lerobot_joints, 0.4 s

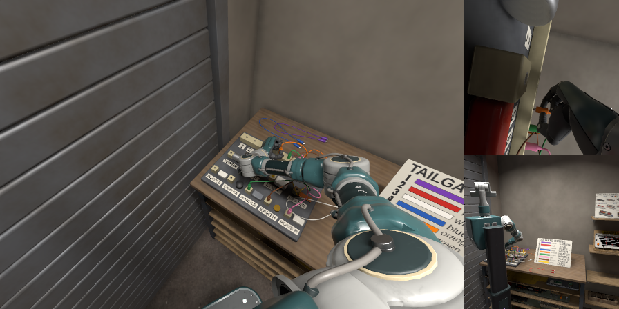R joints 40 44 -77 70 -11 -89 57, 523 -465 921, -24 -86 -44, 93 -34 16, 1, tips 13 35 105, 18 57 107, 6 45 63, -10 43 55, -23 42 50. Torso joints 880. Base. Head -25 52. Camera 121 -36 1594, 56 -26 -79, -42 -91 0
{"j1.pos": 40.1, "j2.pos": 43.5, "j3.pos": -77.1, "j4.pos": 70.3, "j5.pos": -11.2, "j6.pos": -89.3, "j7.pos": 57.5, "grip.pos": 1, "thumb_x.pos": 12.8, "thumb_y.pos": 35.4, "thumb_z.pos": 105.2, "index_x.pos": 18.5, "index_y.pos": 57.0, "index_z.pos": 107.2, "middle_x.pos": 6.2, "middle_y.pos": 45.0, "middle_z.pos": 62.8, "ring_x.pos": -10.3, "ring_y.pos": 43.1, "ring_z.pos": 55.2, "little_x.pos": -22.6, "little_y.pos": 41.6, "little_z.pos": 50.3, "t1.pos": 879.8, "forward.pos": 0.0, "left.pos": 0.0, "turn_left.pos": 0.0, "pan.pos": -25.0, "tilt.pos": 51.9}

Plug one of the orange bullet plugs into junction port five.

{"j1.pos": 39.8, "j2.pos": 43.5, "j3.pos": -77.1, "j4.pos": 70.3, "j5.pos": -11.3, "j6.pos": -89.3, "j7.pos": 57.8, "grip.pos": 0, "thumb_x.pos": 19.7, "thumb_y.pos": 52.0, "thumb_z.pos": 95.8, "index_x.pos": 22.5, "index_y.pos": 40.7, "index_z.pos": 97.1, "middle_x.pos": 6.2, "middle_y.pos": 45.0, "middle_z.pos": 62.9, "ring_x.pos": -10.4, "ring_y.pos": 43.2, "ring_z.pos": 55.0, "little_x.pos": -22.2, "little_y.pos": 41.5, "little_z.pos": 50.3, "t1.pos": 879.4, "forward.pos": 0.0, "left.pos": 0.0, "turn_left.pos": 0.0, "pan.pos": -25.0, "tilt.pos": 51.9}
